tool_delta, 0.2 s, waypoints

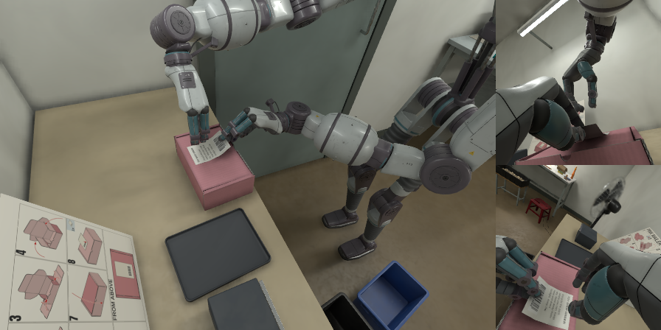R -100 506 561, 1 100 -2, 30 -2 -95, 26, tips 21 35 154, 30 81 155, 6 81 155. L -27 563 600, -81 44 -39, 26 86 44, 0, tips 21 -51 152, 25 -65 154, 9 -56 78. Base. Camera 1474, 5 75 66, 100 -7 0

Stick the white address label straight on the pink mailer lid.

R500500531500500500501t500500500i500500500m500500500 L500500501499500500500t503486494i502513495m500500500 B500500500
